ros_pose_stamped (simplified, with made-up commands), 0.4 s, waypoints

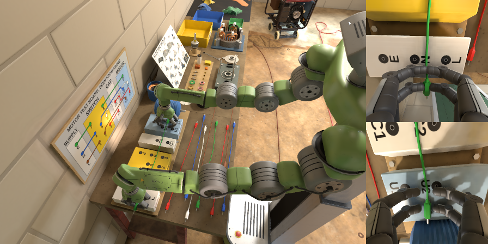R 692 -171 61, -1 0 -100, 100 -6 -1, 21, tips 18 -19 131, 18 18 131, -18 19 131, -18 -19 130. L 688 292 65, 0 0 -100, -100 0 0, 0, tips 19 4 129, 18 -6 131, -18 -12 129, -18 12 129. Base. Camera 395 594 1042, 16 -63 -76, -97 -24 -1
right_pose: {position: {x: 0.6921, y: -0.1712, z: 0.0611}, orientation: {x: -0.728, y: -0.686, z: 0.003, w: 0.001}}
right_gripper: {position: 0.0212}
right_thumb: {thumb_x: 0.0182, thumb_y: -0.0190, thumb_z: 0.1308}
right_index: {index_x: 0.0184, index_y: 0.0182, index_z: 0.1308}
right_middle: {middle_x: -0.0184, middle_y: 0.0187, middle_z: 0.1305}
right_ring: {ring_x: -0.0184, ring_y: -0.0187, ring_z: 0.1304}
left_pose: {position: {x: 0.6882, y: 0.2916, z: 0.0649}, orientation: {x: 0.706, y: -0.708, z: 0.002, w: 0.001}}
left_gripper: {position: 0.0000}
left_thumb: {thumb_x: 0.0185, thumb_y: 0.0043, thumb_z: 0.1295}
left_index: {index_x: 0.0184, index_y: -0.0059, index_z: 0.1308}
left_middle: {middle_x: -0.0184, middle_y: -0.0115, middle_z: 0.1291}
left_ring: {ring_x: -0.0184, ring_y: 0.0119, ring_z: 0.1292}
base: {forward: 0.0000, left: 0.0000, turn_left: 0.000}

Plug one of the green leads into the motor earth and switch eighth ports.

right_pose: {position: {x: 0.6919, y: -0.1712, z: 0.0607}, orientation: {x: -0.728, y: -0.686, z: 0.003, w: 0.001}}
right_gripper: {position: 0.0000}
right_thumb: {thumb_x: 0.0182, thumb_y: -0.0105, thumb_z: 0.1275}
right_index: {index_x: 0.0184, index_y: 0.0074, index_z: 0.1253}
right_middle: {middle_x: -0.0184, middle_y: 0.0083, middle_z: 0.1250}
right_ring: {ring_x: -0.0184, ring_y: -0.0084, ring_z: 0.1249}
left_pose: {position: {x: 0.6881, y: 0.2917, z: 0.0646}, orientation: {x: 0.706, y: -0.708, z: 0.002, w: 0.002}}
left_thumb: {thumb_x: 0.0185, thumb_y: -0.0177, thumb_z: 0.1099}
left_index: {index_x: 0.0184, index_y: 0.0282, index_z: 0.0953}
left_middle: {middle_x: -0.0184, middle_y: 0.0223, middle_z: 0.0989}
left_ring: {ring_x: -0.0184, ring_y: -0.0212, ring_z: 0.0996}
base: {forward: -0.0001, left: -0.0001, turn_left: 0.001}
